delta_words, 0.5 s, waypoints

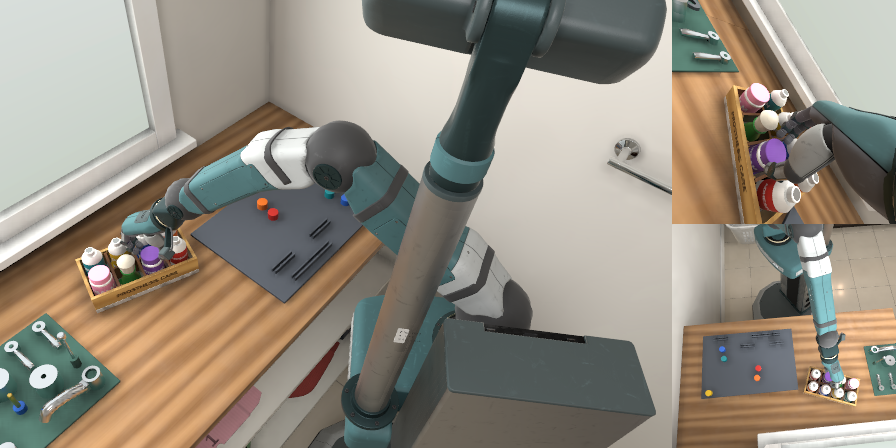R -302 916 698, 3 100 9, -96 0 29, 42, tips 15 18 124, 23 75 125, 6 75 125. Base. Camera 1013, 8 75 66, 99 -11 0

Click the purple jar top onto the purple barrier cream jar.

R up 5 tipaway 0 close 13t500507500i500494500m500494500 B501500500
